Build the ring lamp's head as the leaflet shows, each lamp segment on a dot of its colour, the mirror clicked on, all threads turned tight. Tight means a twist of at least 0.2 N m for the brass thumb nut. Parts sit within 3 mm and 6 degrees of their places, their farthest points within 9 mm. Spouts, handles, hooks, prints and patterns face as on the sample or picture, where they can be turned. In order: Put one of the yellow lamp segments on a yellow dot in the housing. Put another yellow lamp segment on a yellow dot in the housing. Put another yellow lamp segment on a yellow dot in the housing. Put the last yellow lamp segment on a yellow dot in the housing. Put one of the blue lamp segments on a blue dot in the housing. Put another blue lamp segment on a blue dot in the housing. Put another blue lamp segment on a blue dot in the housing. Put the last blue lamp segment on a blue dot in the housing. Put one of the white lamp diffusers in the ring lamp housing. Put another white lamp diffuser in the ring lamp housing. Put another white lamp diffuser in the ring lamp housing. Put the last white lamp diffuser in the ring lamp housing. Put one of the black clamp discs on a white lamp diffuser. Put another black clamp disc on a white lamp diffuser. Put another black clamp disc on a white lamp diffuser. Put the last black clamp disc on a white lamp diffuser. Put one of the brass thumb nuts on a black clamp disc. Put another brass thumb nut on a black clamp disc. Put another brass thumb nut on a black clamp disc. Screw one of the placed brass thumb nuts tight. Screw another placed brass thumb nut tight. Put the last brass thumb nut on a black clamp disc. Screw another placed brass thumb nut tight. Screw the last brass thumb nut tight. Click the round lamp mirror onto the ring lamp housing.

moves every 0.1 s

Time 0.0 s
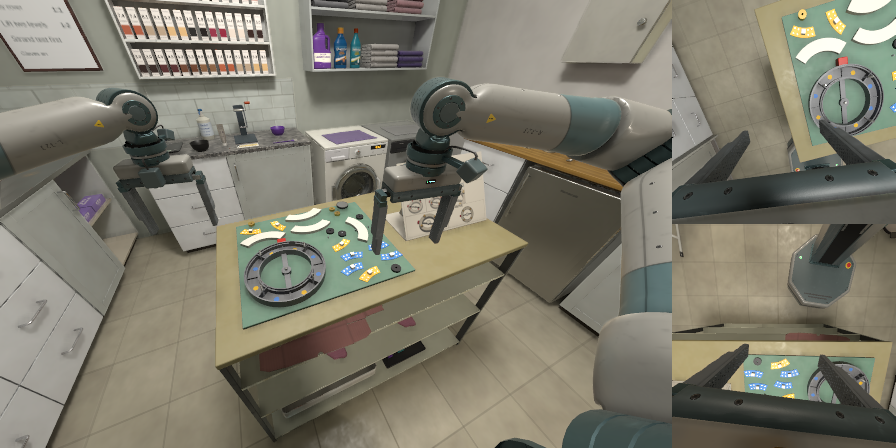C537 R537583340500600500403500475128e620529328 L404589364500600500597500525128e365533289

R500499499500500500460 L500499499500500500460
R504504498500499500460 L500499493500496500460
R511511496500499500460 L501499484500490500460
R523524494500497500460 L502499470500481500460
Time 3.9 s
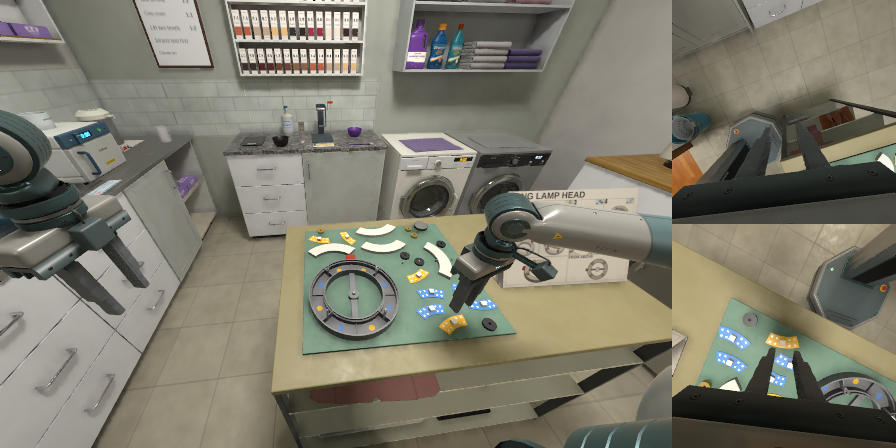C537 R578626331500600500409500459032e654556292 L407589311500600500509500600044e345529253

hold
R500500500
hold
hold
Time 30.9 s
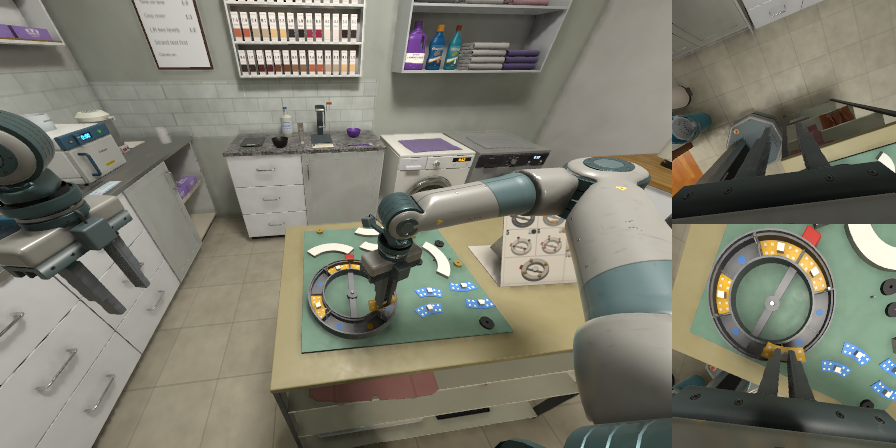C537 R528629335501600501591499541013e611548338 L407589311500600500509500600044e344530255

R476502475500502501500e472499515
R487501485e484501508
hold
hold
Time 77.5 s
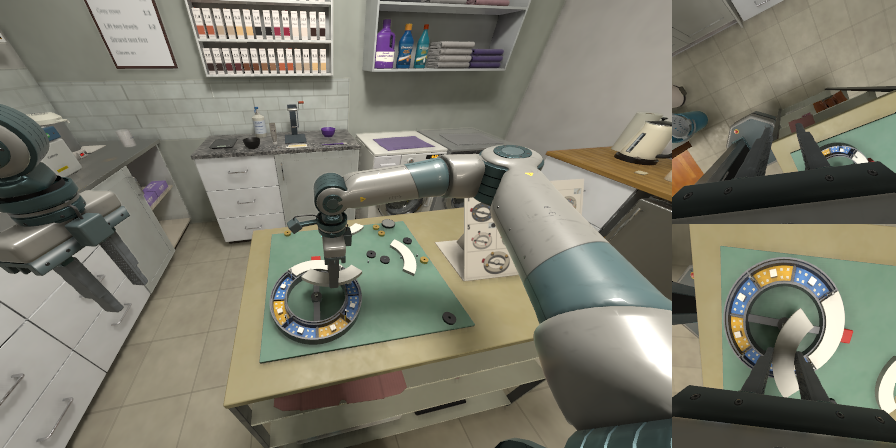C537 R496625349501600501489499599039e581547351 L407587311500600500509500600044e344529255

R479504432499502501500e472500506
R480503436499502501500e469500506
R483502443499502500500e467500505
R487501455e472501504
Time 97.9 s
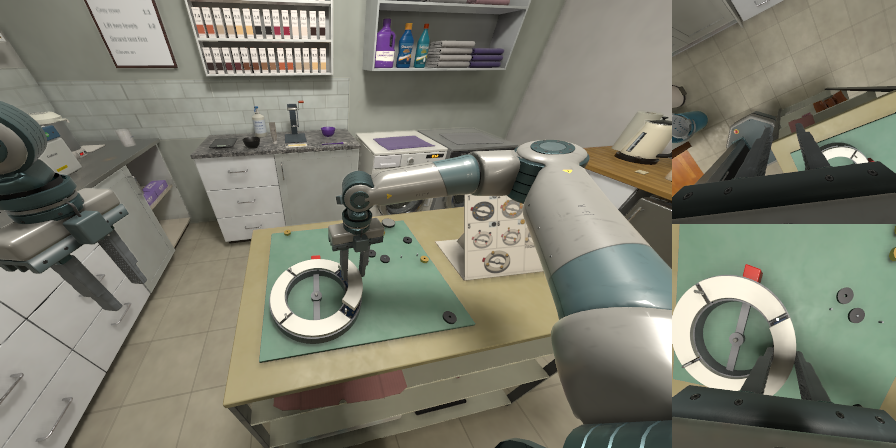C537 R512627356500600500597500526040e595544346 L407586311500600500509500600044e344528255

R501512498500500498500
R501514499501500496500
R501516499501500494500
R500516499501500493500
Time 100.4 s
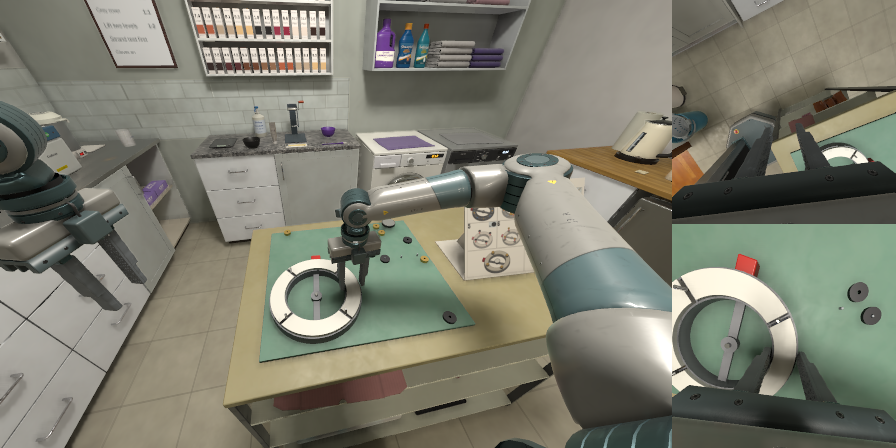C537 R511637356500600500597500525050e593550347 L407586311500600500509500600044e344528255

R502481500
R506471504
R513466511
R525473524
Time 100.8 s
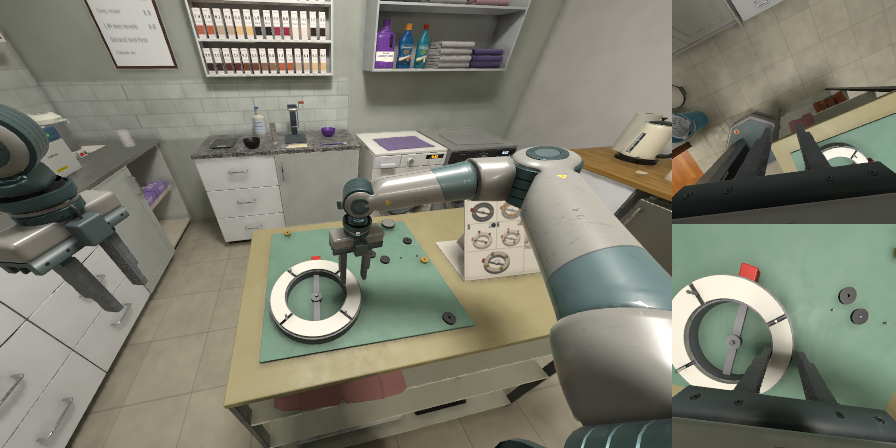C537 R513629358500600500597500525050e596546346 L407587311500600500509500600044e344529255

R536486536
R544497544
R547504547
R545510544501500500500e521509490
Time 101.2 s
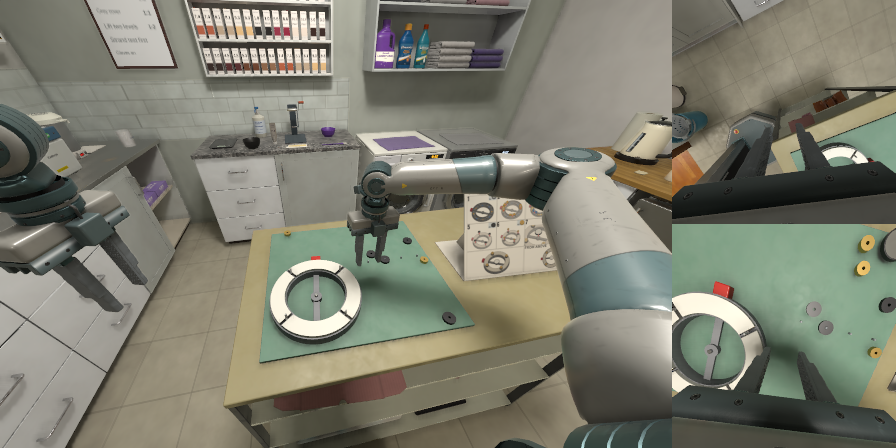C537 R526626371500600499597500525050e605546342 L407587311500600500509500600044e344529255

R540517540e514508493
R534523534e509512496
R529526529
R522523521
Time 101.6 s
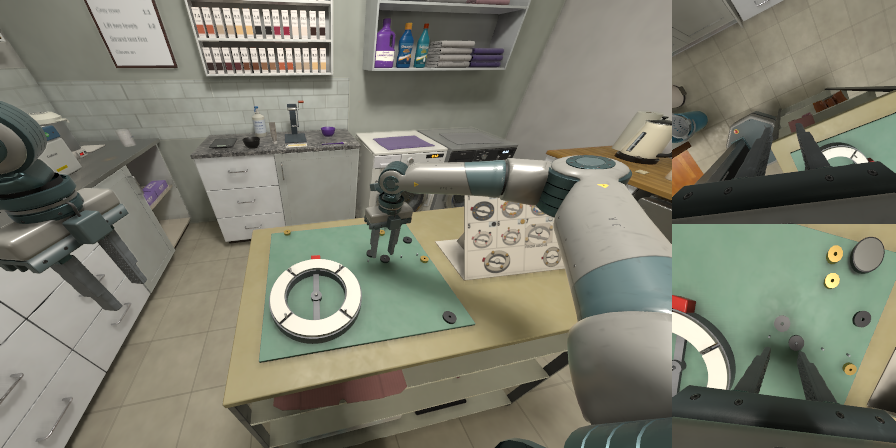C537 R538632384500600499597500525050e609549340 L407586311500600500509500600044e344528255

R515517515
R509510507
hold
hold
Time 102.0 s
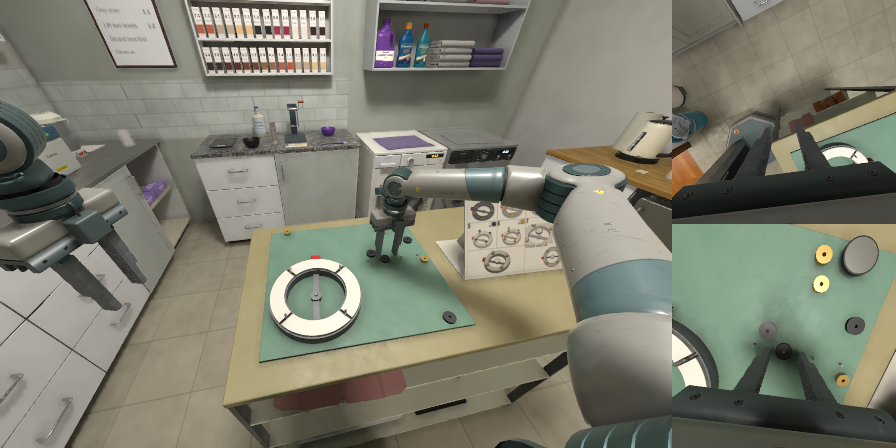C537 R542637388500600500597500525050e610552339 L407586311500600500509500600044e344528254

hold
R500505499
R500511499
R500515499
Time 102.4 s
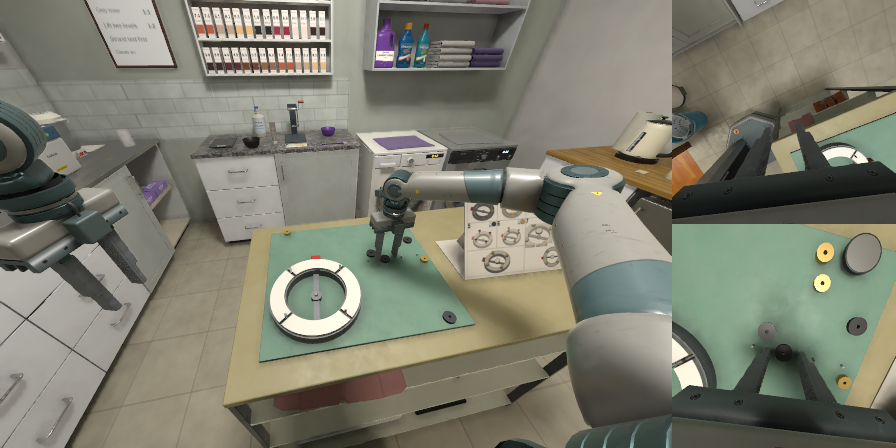C537 R542640388500600500597500525050e610553339 L407586311500600500509500600044e344528255

R500513499
R500508499
hold
hold
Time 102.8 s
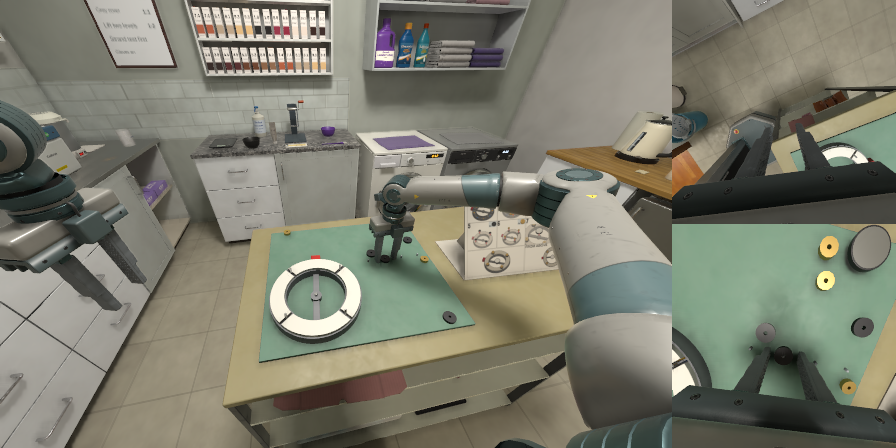C537 R542643388500600500597500525050e610554340 L407586311500600500509500600044e344528254

hold
R500499499500500500460
R500499499500500500460
R500499499500500500467
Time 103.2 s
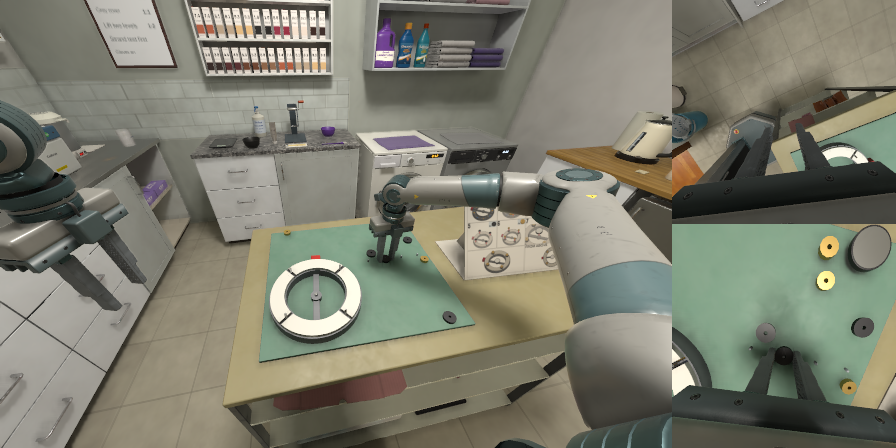C537 R542643388500600500597500525033e610554340 L407586311500600500509500600044e344528254

hold
R500494499
R500486499
R500474499
R499463499
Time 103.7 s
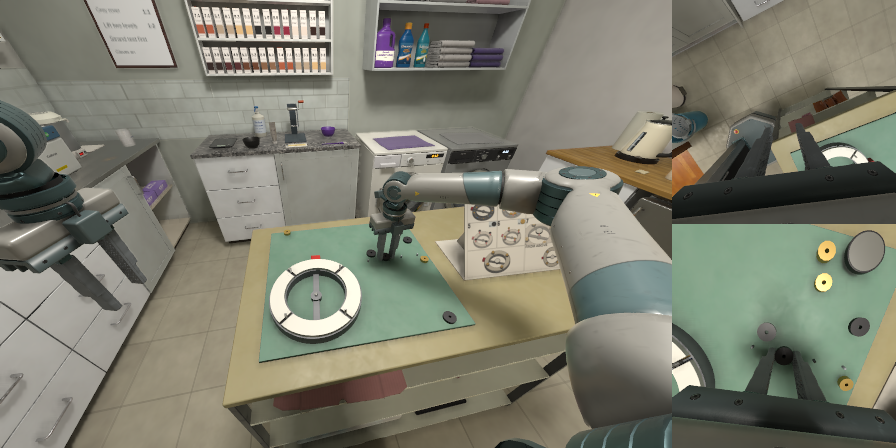C537 R542639388500600500597500525033e610553339 L407586311500600500509500600044e344528254

R492457495
R479458489e489477504
R464469482
R451484476
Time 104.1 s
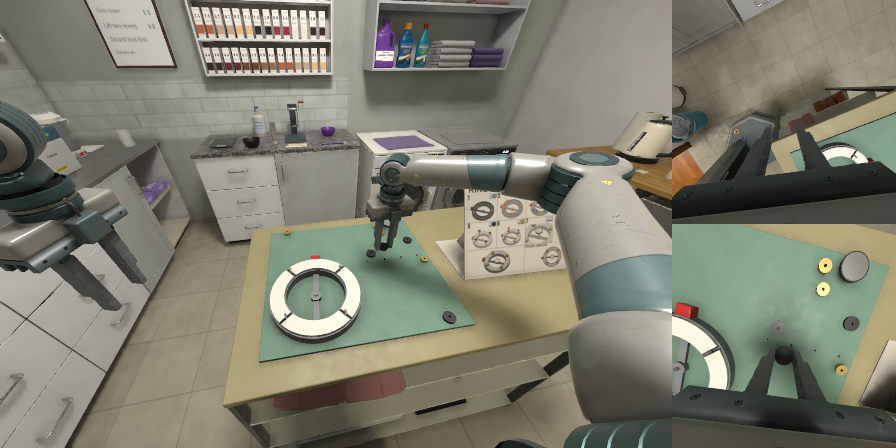C537 R536625386500600500597500525033e608546340 L407586311500600500509500600044e344528255

R443497472
R440504471
R442506472
R447506473
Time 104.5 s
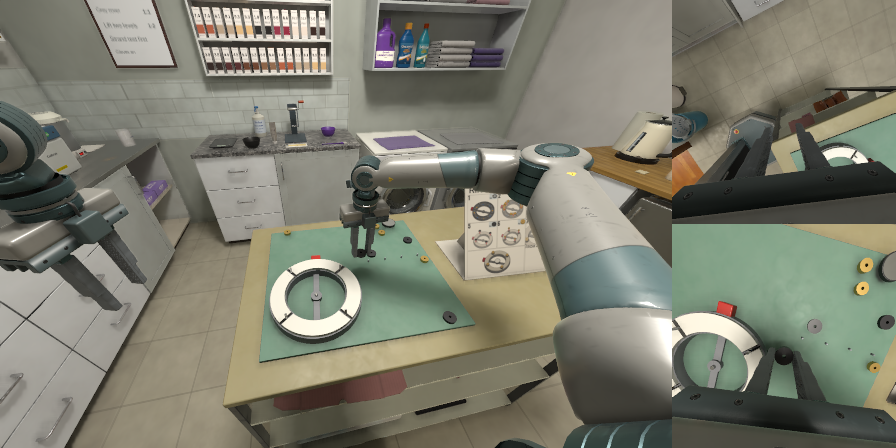C537 R517626376501600500597499525033e595545346 L407586311500600500509500600044e344528254

R456506478e465501512
R468505483
R480503489
hold
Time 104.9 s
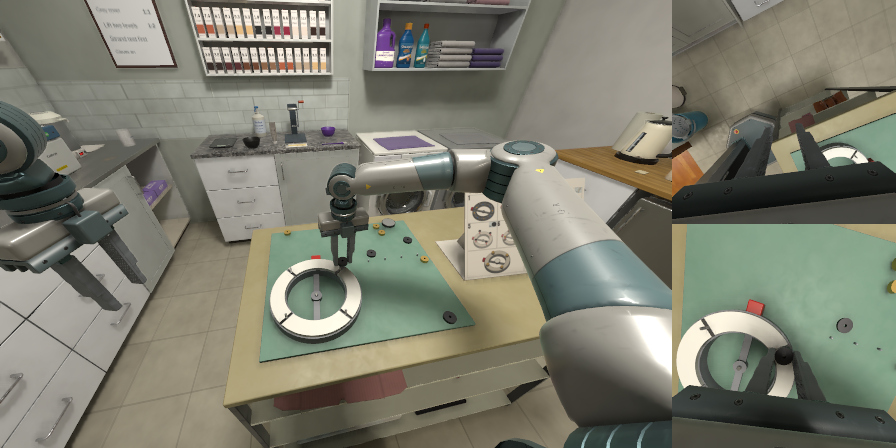C537 R504628370500600500597499525033e585545349 L407586311500600500509500600044e345528254

hold
R500499499
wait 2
R500501499
R500502499
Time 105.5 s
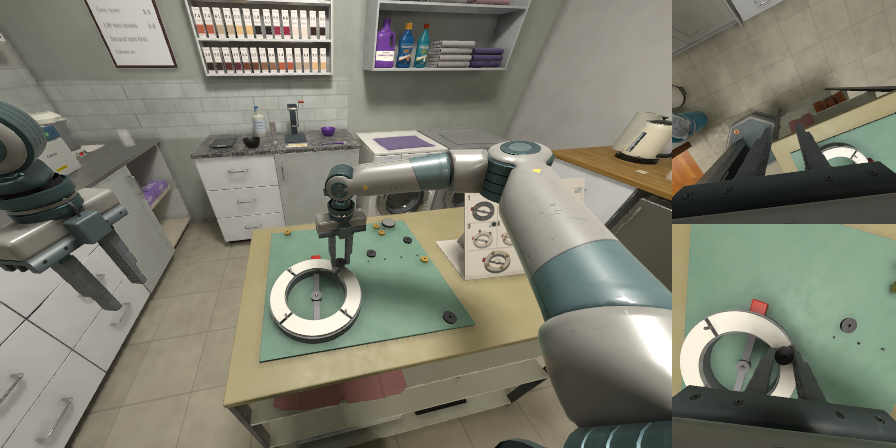C537 R503628370500600500597500525033e584545350 L407586311500600500509500600044e344528254

R501503499
R501503499
R501503499
R501503499
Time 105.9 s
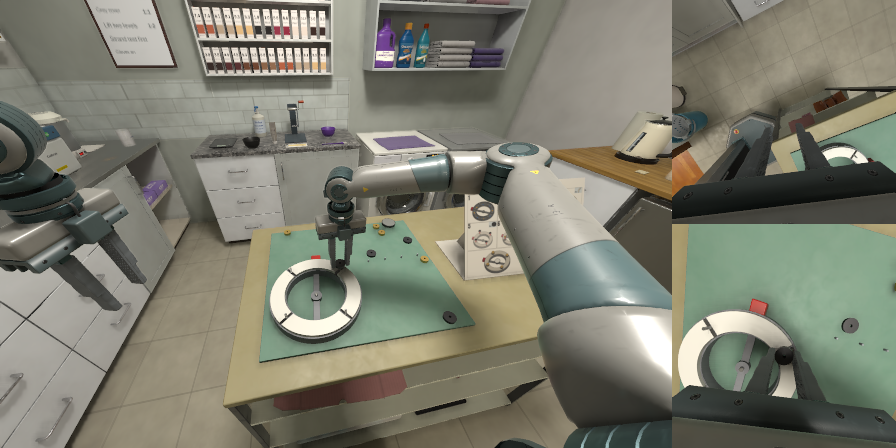C537 R503629370500600500597500525033e584546350 L407586311500600500509500600044e344528254

hold
hold
hold
R501504499
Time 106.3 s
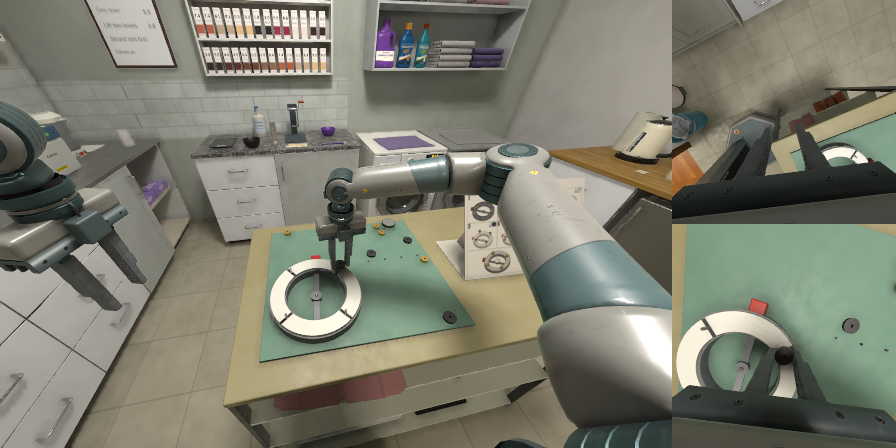C537 R503630370500600500597500525033e584546350 L407586311500600500509500600044e344528254

R501509499
R501512499
R501510499
R500506499
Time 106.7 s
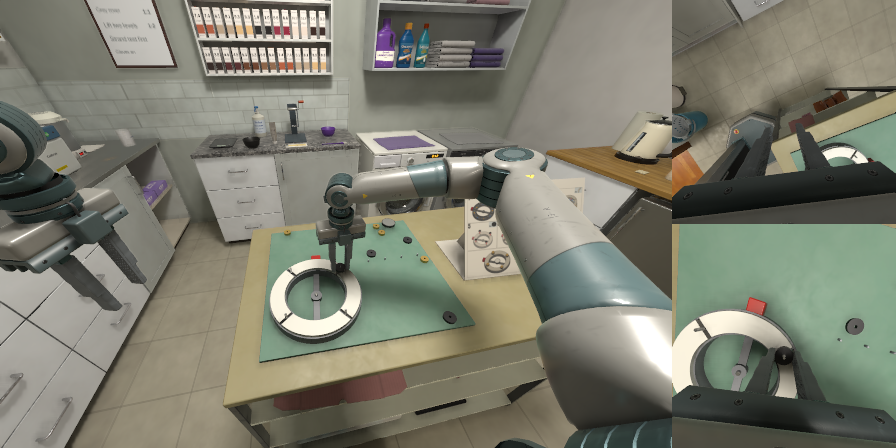C537 R503634370500600500597500525033e584548350 L407586311500600500509500600044e344528254

R500502499500500500511
hold
R501497499
R501489499
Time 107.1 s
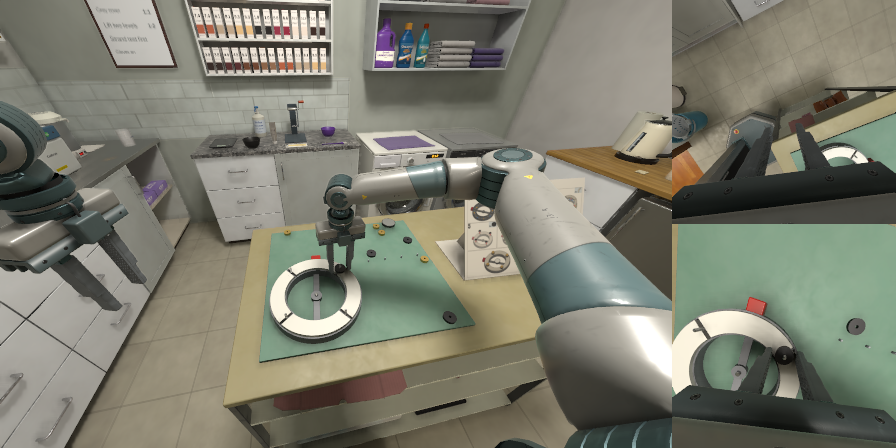C537 R503634370500600500597500525044e584549350 L407586311500600500509500600044e344528254

R503480501
R511474508
R522473518
R535482530
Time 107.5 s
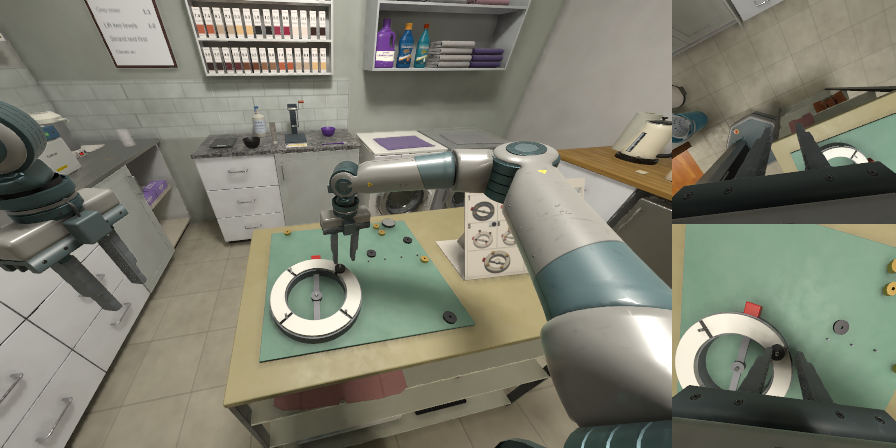C537 R507626374500600500597500525044e587545349 L407586311500600500509500600044e345528255

R544494538e525501492
R548508540e523508493
R546517539500500500507e519510494
R540523534e514515496
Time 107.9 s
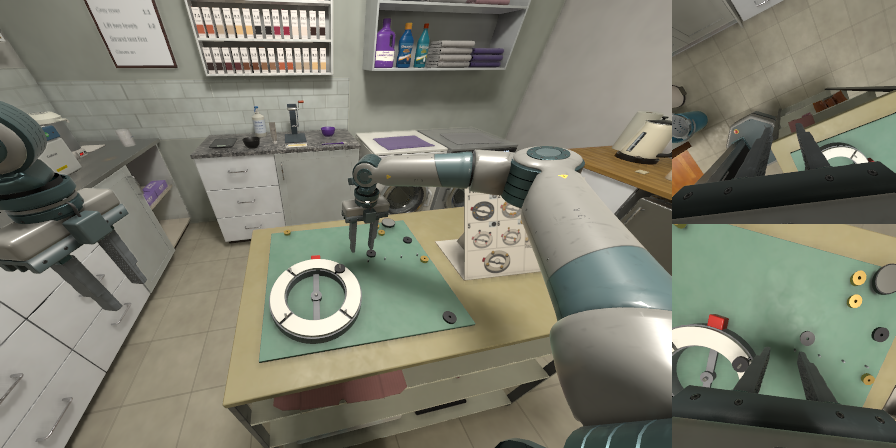C537 R522628387500600499597500525051e595546346 L407586311500600500509500600044e344528254

R533526528501500500500
R525524521
R517519514
R510510507
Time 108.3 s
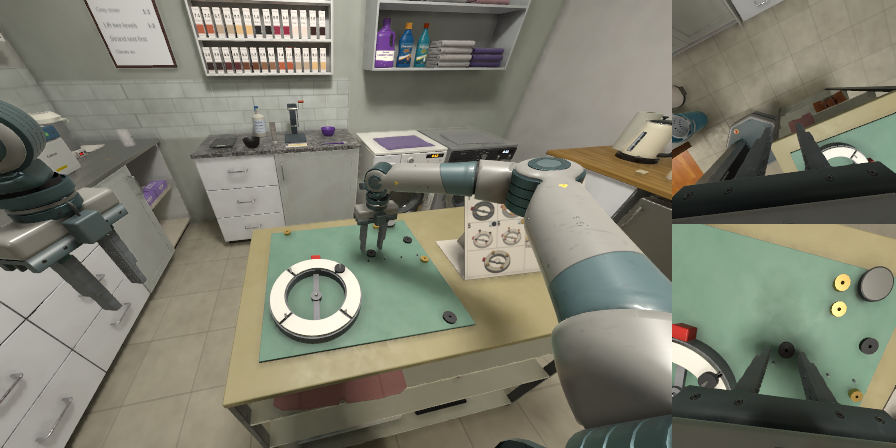C537 R531636394500600499597500525051e598551345 L407585311500600500509500600044e344528254

hold
R501500500
hold
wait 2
R500506499
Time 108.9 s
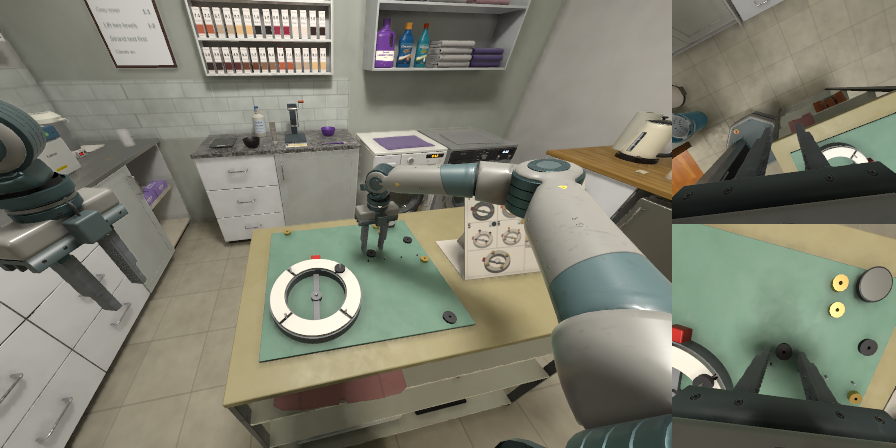C537 R531637395500600500597500525051e599552345 L407586311500600500509500600044e344528254

R500511499
R501515499
R501513500
hold
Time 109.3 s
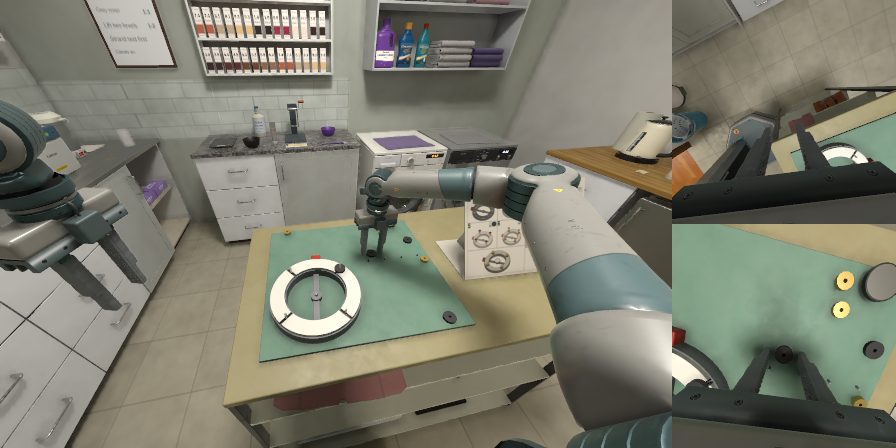C537 R531641395500600500597500525051e598554345 L407586311500600500509500600044e344528254

R500503499
hold
R500499499500500500460
R500499499500500500460
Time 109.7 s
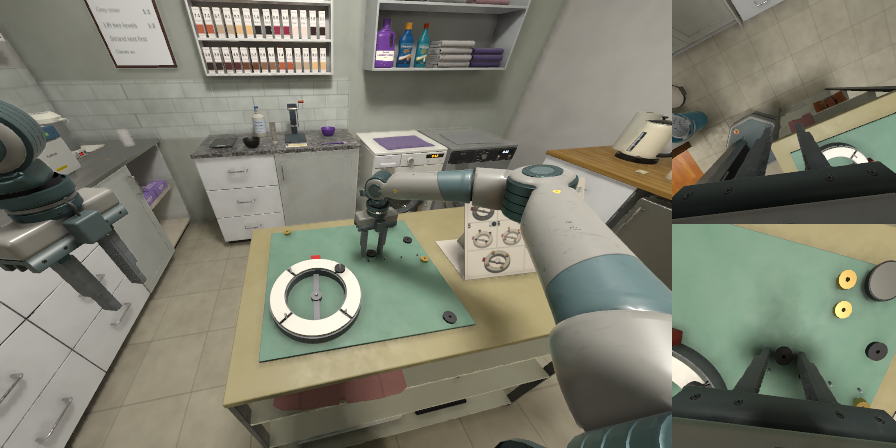C537 R531642395500600500597500525036e598555345 L407586311500600500509500600044e344528254

R500499499500500500460
R500499499500500500490
R500498499500500500490
R501490499500500500490
R500479499
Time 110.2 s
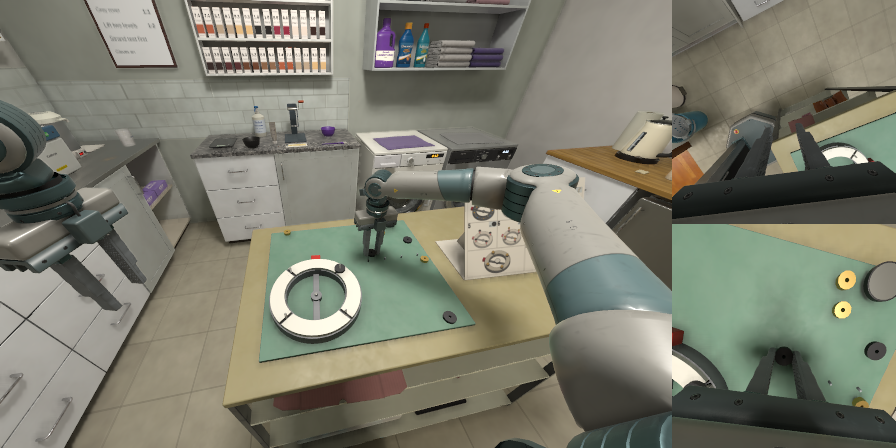C537 R531641395500600500597500525032e598555345 L407586311500600500509500600044e344528254

R500465499
R496457497
R483456491
R468464484e480479506
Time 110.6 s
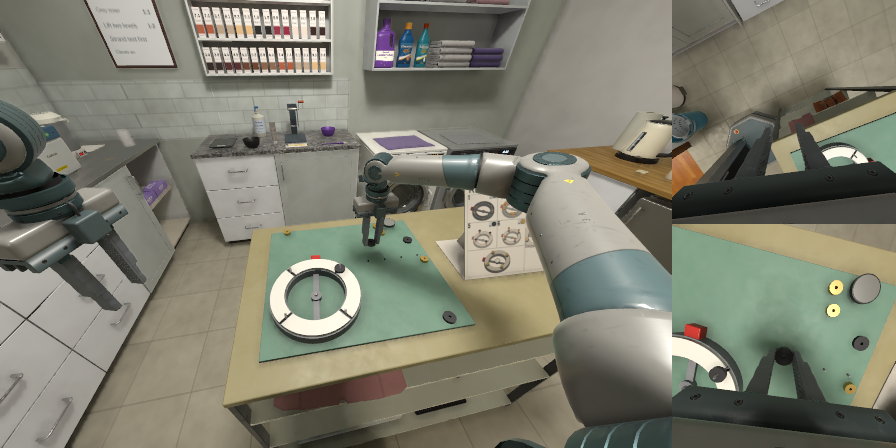C537 R528627394500600500597500525032e598549345 L407585311500600500509500600044e344528254

R451477478
R441490474
R436498471
R435501471
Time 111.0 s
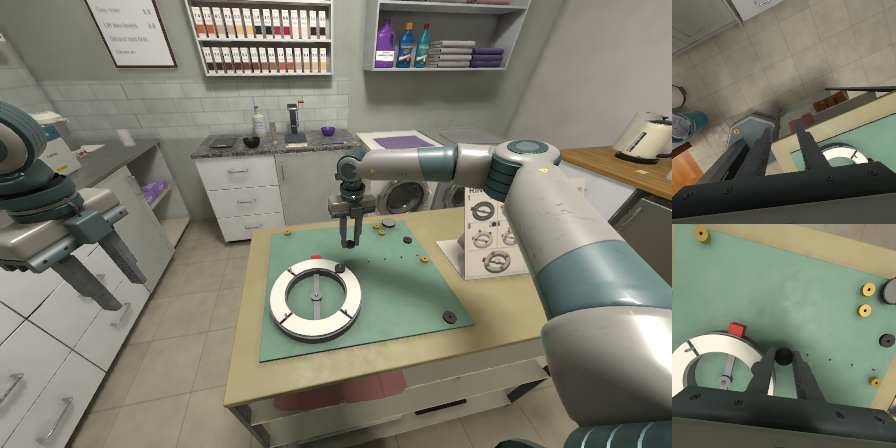C537 R508624385501600500597499525032e586545349 L407586311500600500509500600044e345528254

R435501471
R435502470
R435503470e444501508
R436505471e444500505
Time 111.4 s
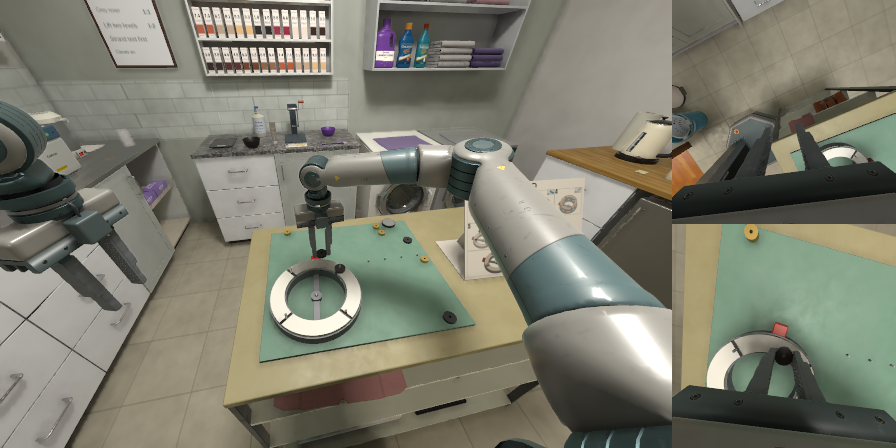C537 R485625375501600500597500525032e569545352 L407586311500600500509500600044e344528254

R440506473
R447506476
R459505481
R472503487
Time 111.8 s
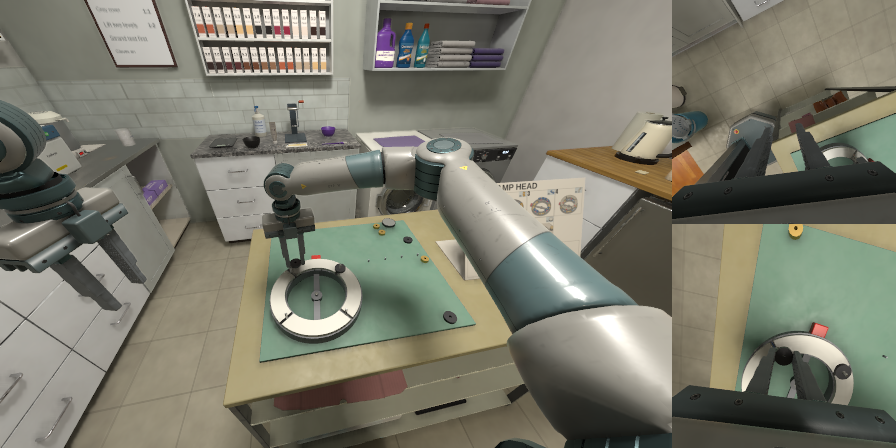C537 R468627368501600500597499525032e552545353 L407586311500600500509500600044e345528254

R485502493
hold
hold
R501499499
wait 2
R502500499
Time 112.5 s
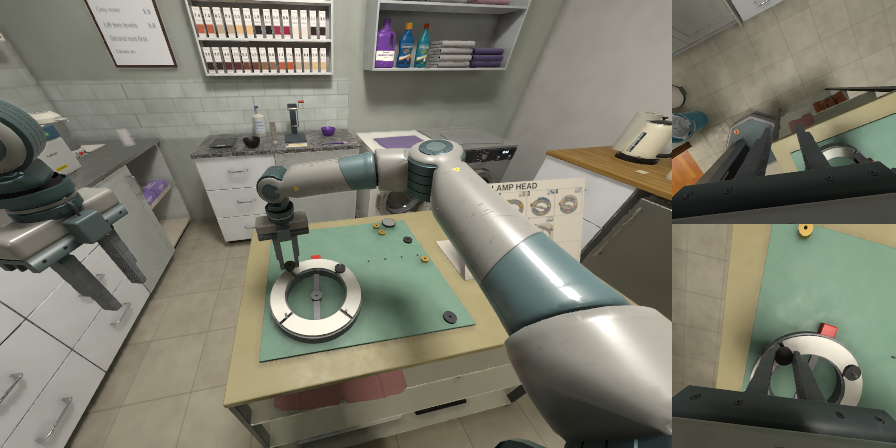C537 R465628367500600500597500525032e548546353 L407586311500600500509500600044e345528254

R502502499
R502503499
R502504499
R502503499
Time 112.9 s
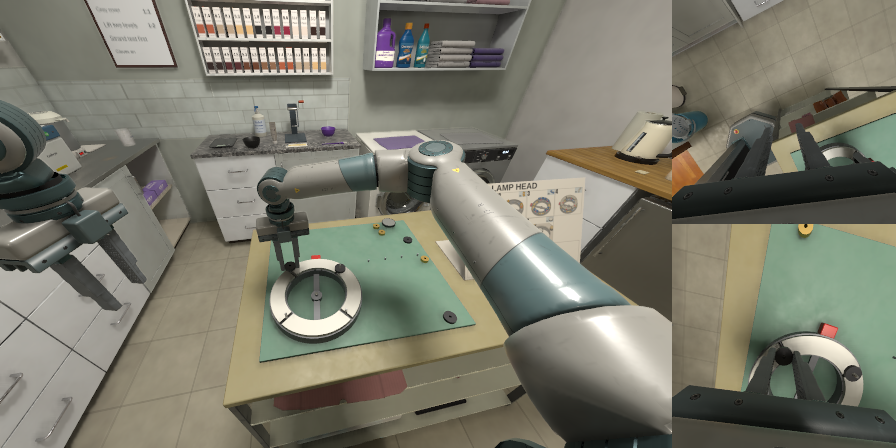C537 R465629367500600500597500525032e548546353 L407586311500600500509500600044e345528254

R501503499
hold
hold
hold
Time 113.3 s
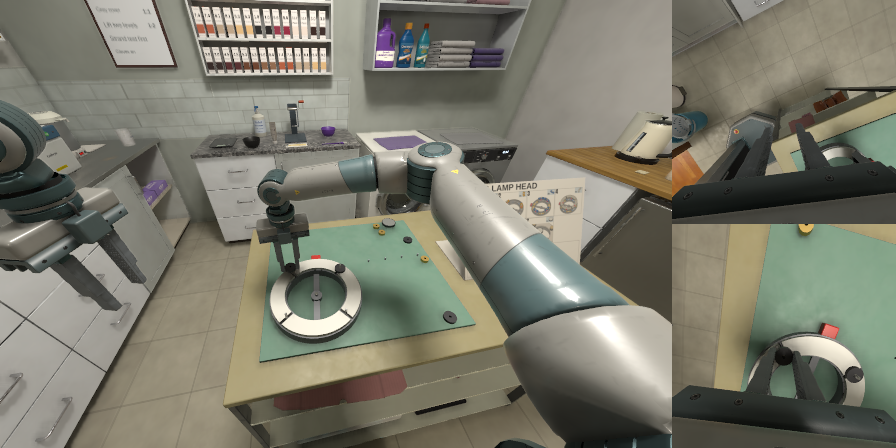C537 R465630367500600500597500525032e548547353 L407586311500600500509500600044e345528254

hold
R502504499
R502509499
R502511499
R501510499
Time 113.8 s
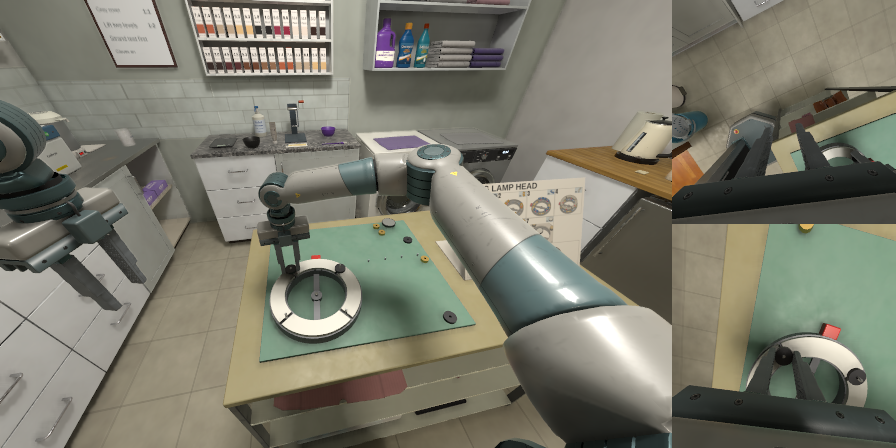C537 R465632367500600500597500525032e548548353 L407586311500600500509500600044e345528254

R501506499
R501503499500500500513
R501499499
R501496499
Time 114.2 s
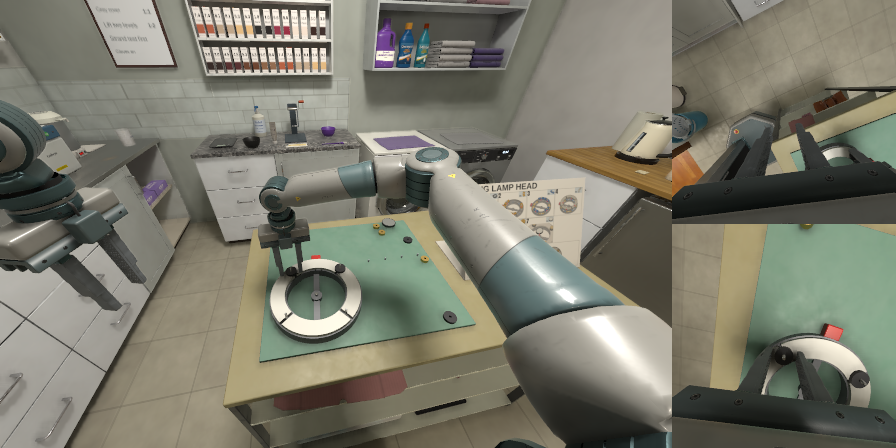C537 R465634367500600500597500525045e548549353 L407586311500600500509500600044e345528254

R501487499
R504478501
R518472507
R535472515
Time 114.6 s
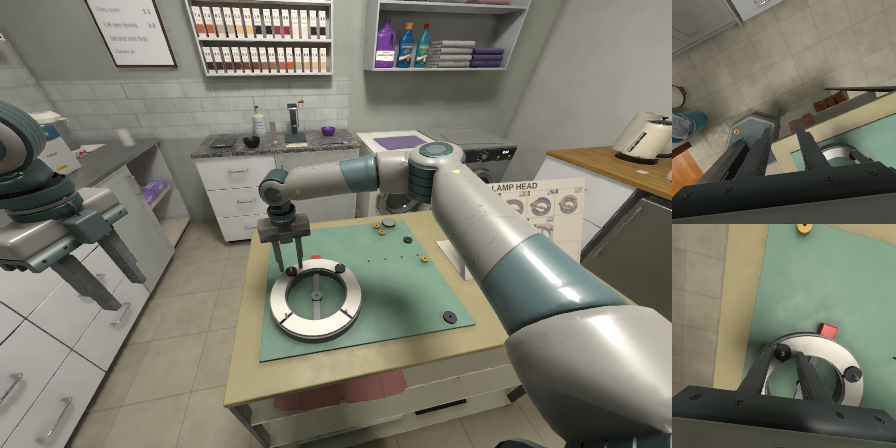C537 R467628367500600500597500525045e550546353 L407586311500600500509500600044e345528254

R553481523
R565491528
R571498530
R572501531500500500506e555502494
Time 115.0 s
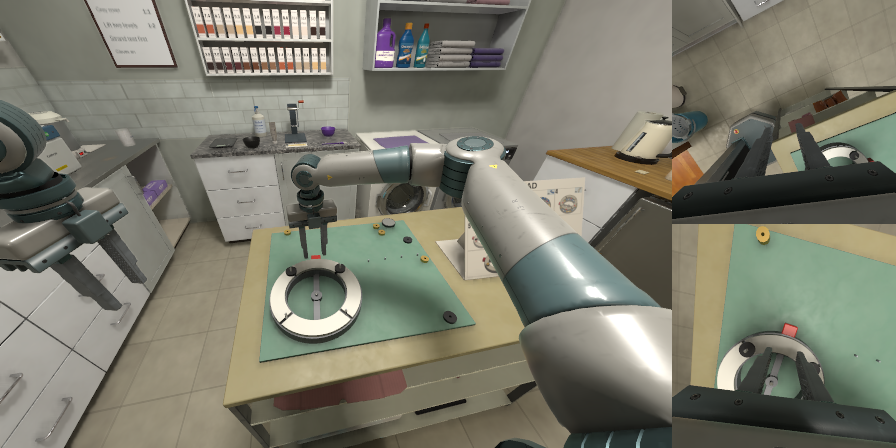C537 R486624376500600500597500525045e568544353 L407585311500600500509500600044e345528254

R571501531e554502491
R571501531e551501489
R572501530
R572501531
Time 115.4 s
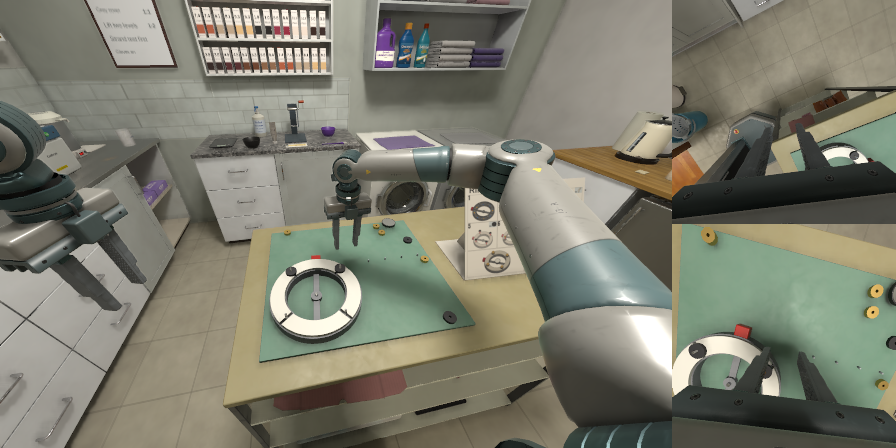C537 R511625387500600500597500525051e586545349 L407586311500600500509500600044e344528254

R572501531
R571502531
R571501531
R571502531
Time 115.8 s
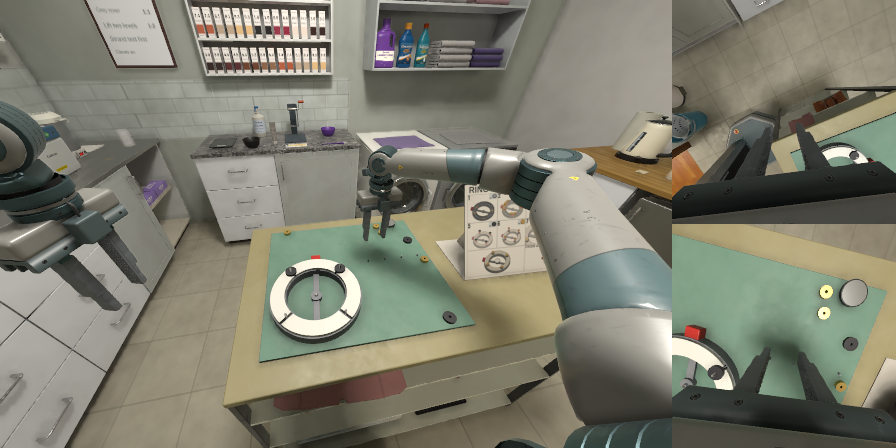C537 R535625398500600499597501525051e600547344 L407586311500600500509500600044e344528254

R569505530
R565510528e518507491
R557519524
R548526520
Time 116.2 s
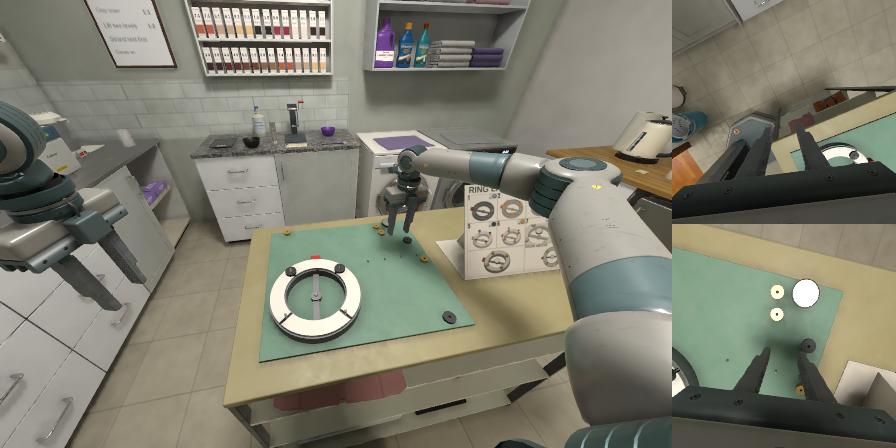C537 R558629409499600499597501525051e608550340 L407586311500600500509500600044e344528254

R536526515
R525521511
R513512505
hold
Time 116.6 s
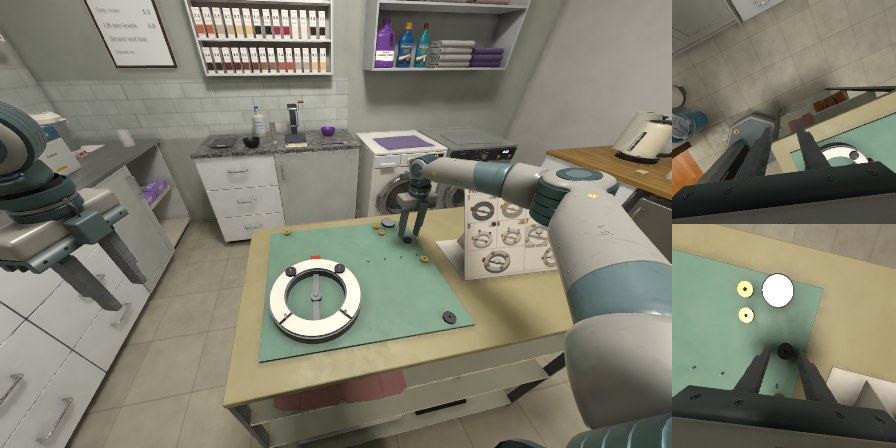C537 R568637413500600499597500525051e609554340 L407586311500600500509500600044e344528254

hold
R500499499
hold
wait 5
R499505499
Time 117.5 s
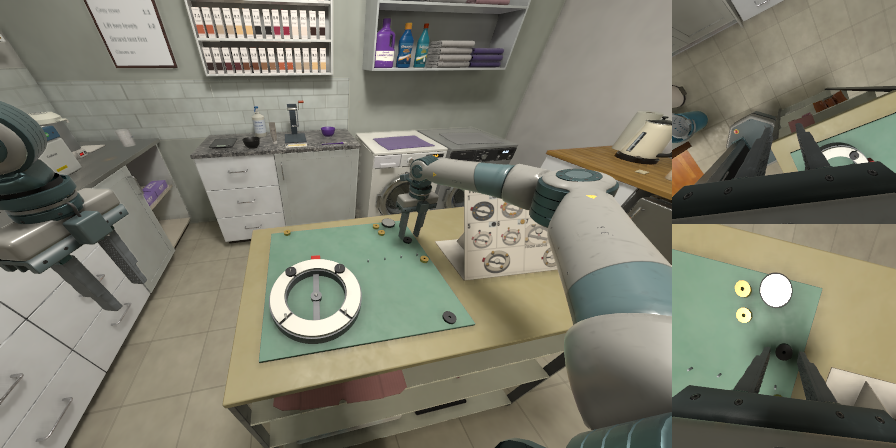C537 R568637413500600500597500525051e609555340 L407586311500600500509500600044e344528254

R500511499
R500514499
R500512499
R500507499
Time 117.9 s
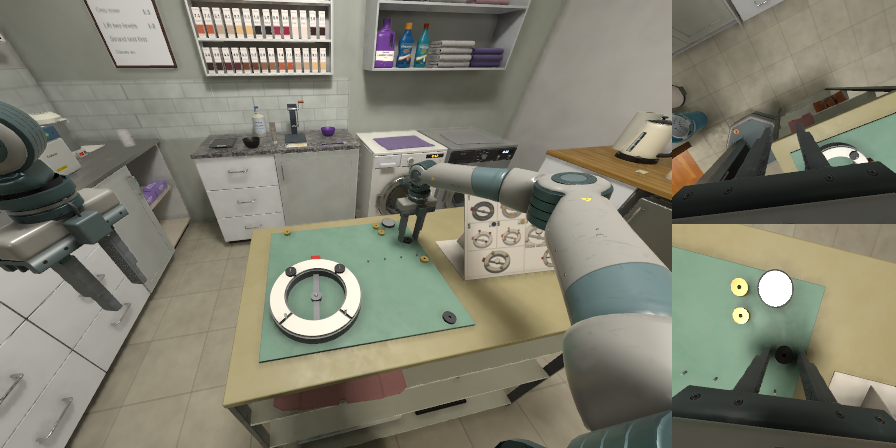C537 R568642413500600499597500525051e609557340 L407586311500600500509500600044e344528254

R500503498501500500460
R500500498501500500460
R500499499500500500461
R500499499
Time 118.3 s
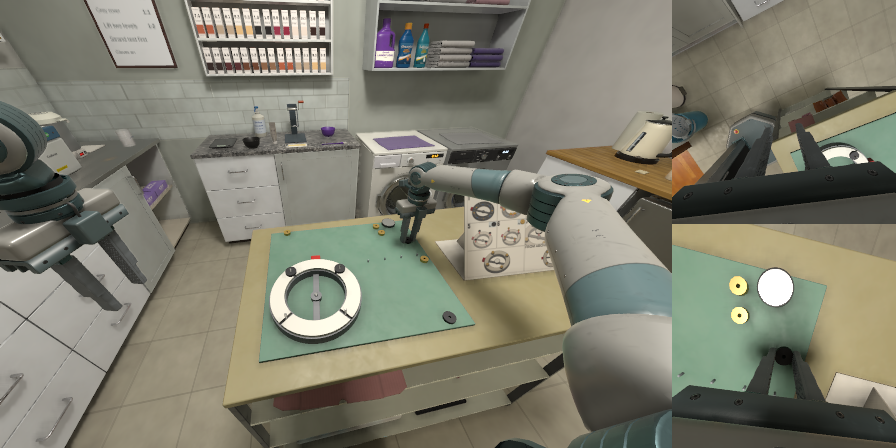C537 R568643413500600500597500525031e609557340 L407586311500600500509500600044e344528254

R500497499
R500489499
R500478499
R499463498
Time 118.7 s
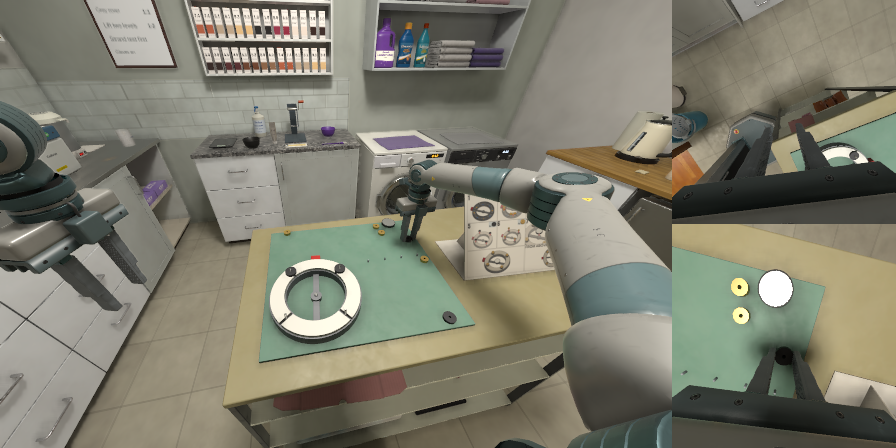C537 R568640413500600500597500525031e609556340 L407586311500600500509500600044e344528254

R496454493
R486455481
R475464466
R465479453e510485492
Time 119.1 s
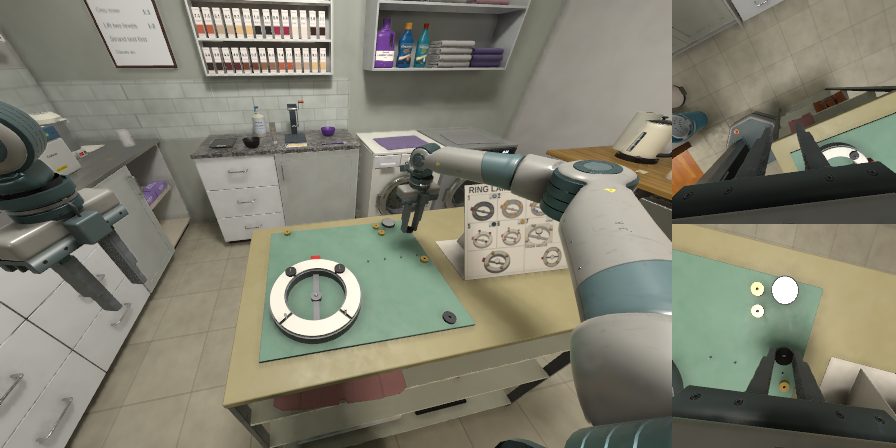C537 R564626408500600500597500525031e612549338 L407586311500600500509500600044e344528254

R459491445
R456498440
R455501439
R454501439
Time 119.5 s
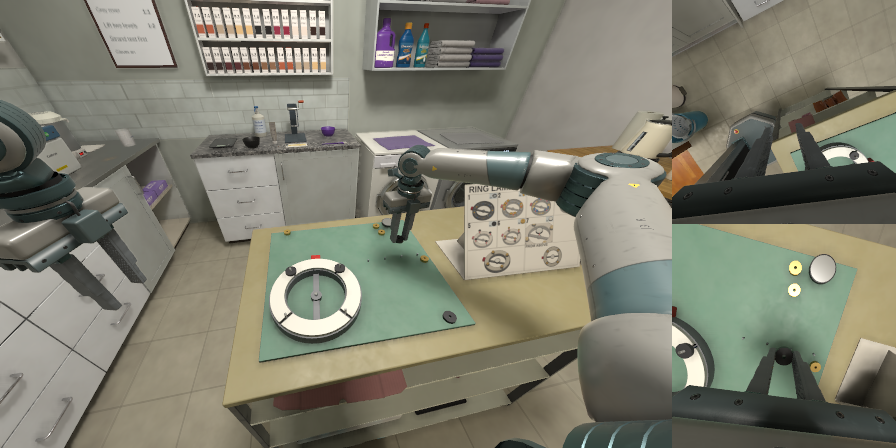C537 R550623389501600501597499525031e615546335 L407585311500600500509500600044e344528255

R454501439
R454501438e487496508
R454502438e481494511
R454502438
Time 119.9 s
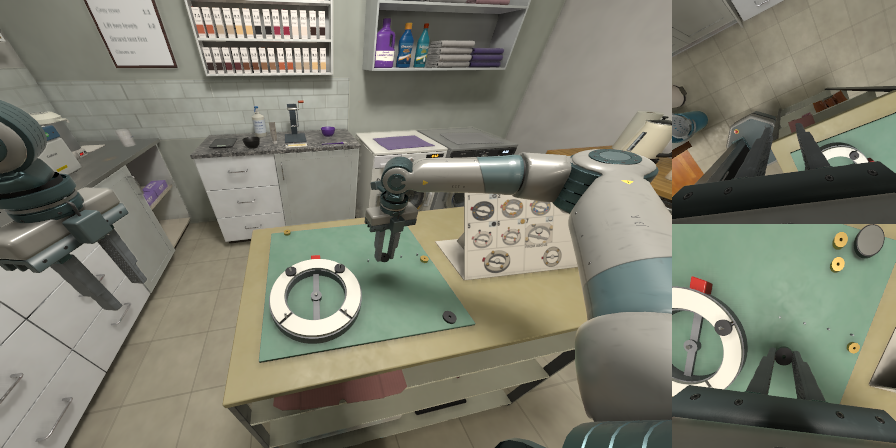C537 R534624369501600501597499525031e612545337 L407586311500600500509500600044e344528255

R454502439
R454503439
R455504440
R458506443
